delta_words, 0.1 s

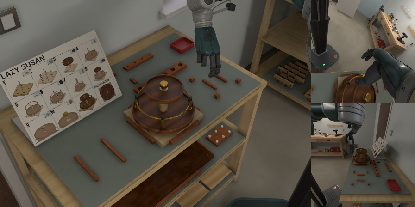R 183 759 951, 0 100 0, 22 0 -98, 70, tips 15 5 124, 24 89 125, 6 89 125, -10 40 66, -21 39 59. Base. Camera 1066, 0 70 71, 100 0 0

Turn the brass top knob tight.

done
